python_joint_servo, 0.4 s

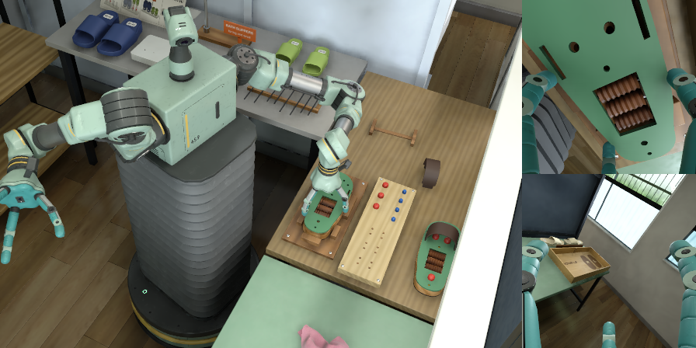R joints 145 15 63 137 69 135 94, 206 -622 1341, 77 -63 -7, -64 -77 -1, 142, tips 0 -82 147, 71 41 147, -71 41 147. L joints 63 43 -71 119 -149 123 48, 416 190 876, -1 -1 -100, 94 33 -1, 130, tips 0 78 147, 62 -36 148, -60 -35 148. Torso joints 375. Base. Camera 964 -829 2268, -41 52 -75, 76 65 4
right.servo_j([2.534, 0.261, 1.107, 2.394, 1.212, 2.362, 1.646])
right.gripper.move(0.142)
right.move_thumb(0.000, -0.082, 0.147)
right.move_index(0.071, 0.041, 0.147)
right.move_middle(-0.071, 0.041, 0.147)
left.servo_j([1.099, 0.749, -1.236, 2.085, -2.609, 2.146, 0.843])
left.gripper.move(0.130)
left.move_thumb(0.000, 0.078, 0.147)
left.move_index(0.062, -0.036, 0.148)
left.move_middle(-0.060, -0.035, 0.148)
torso.move(0.375)
base.move(0.000, 0.000, 0.000)

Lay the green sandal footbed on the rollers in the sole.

right.servo_j([2.531, 0.260, 1.108, 2.394, 1.213, 2.362, 1.647])
left.servo_j([1.083, 0.746, -1.242, 2.074, -2.619, 2.128, 0.844])
left.move_thumb(0.000, 0.079, 0.146)
left.move_index(0.063, -0.036, 0.148)
left.move_middle(-0.062, -0.035, 0.148)
